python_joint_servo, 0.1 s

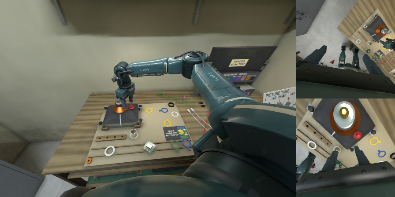R joints 97 37 -104 85 -84 81 17, 526 -198 198, 1 0 -100, 51 -86 1, 53. L joints 146 11 -138 48 -31 108 -158, 499 181 565, 0 0 -100, 0 -100 0, 110. Torso joints 425. Base. Head -34 39. Camera 100 -49 585, 64 -44 -62, -57 -82 0
right.servo_j([1.701, 0.649, -1.814, 1.491, -1.462, 1.412, 0.290])
right.gripper.move(0.053)
left.servo_j([2.542, 0.197, -2.415, 0.842, -0.546, 1.879, -2.758])
left.gripper.move(0.110)
torso.move(0.425)
base.move(0.000, 0.000, 0.000)
head.move(-0.602, 0.674)

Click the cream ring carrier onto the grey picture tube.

right.servo_j([1.680, 0.716, -1.854, 1.679, -1.520, 1.349, 0.414])
right.gripper.move(0.050)
left.servo_j([2.540, 0.194, -2.415, 0.832, -0.547, 1.885, -2.761])
torso.move(0.423)
head.move(-0.601, 0.674)
